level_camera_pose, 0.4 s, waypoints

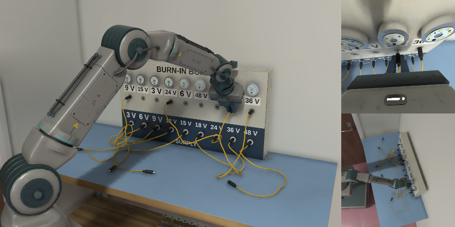R 214 350 1199, 31 76 57, 88 1 -48, 11. Base. Camera 545, -1 29 96, 100 2 0
R553588550531576557588501452011 B500500500

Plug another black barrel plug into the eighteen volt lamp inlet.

R555588552531576557588501452000
